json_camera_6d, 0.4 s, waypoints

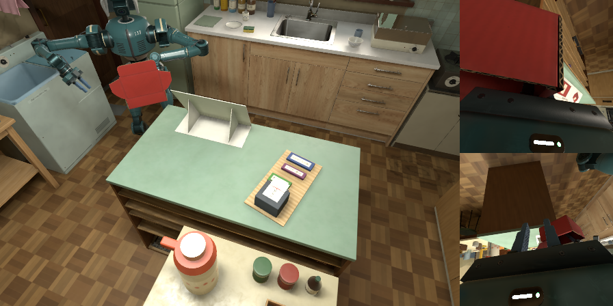R -857 -387 1601, 58 63 52, 20 -73 65, 30. L -418 -392 1703, 21 95 25, 94 -26 21, 9. Base. Camera 1945, -1 -67 -74
{"right": {"position": [-0.857, -0.387, 1.601], "rotation": [-0.788, 0.274, 0.551, 0.202, -0.730, 0.652], "gripper": 0.030}, "left": {"position": [-0.418, -0.392, 1.703], "rotation": [-0.266, -0.189, 0.945, 0.941, -0.264, 0.212], "gripper": 0.009}, "base": [0.000, 0.000, 0.000]}

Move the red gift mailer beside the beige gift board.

{"right": {"position": [-0.857, -0.387, 1.601], "rotation": [-0.789, 0.274, 0.550, 0.202, -0.730, 0.653], "gripper": 0.030}, "left": {"position": [-0.418, -0.393, 1.703], "rotation": [-0.268, -0.187, 0.945, 0.941, -0.262, 0.215], "gripper": 0.000}, "base": [-0.036, 0.069, -0.091]}
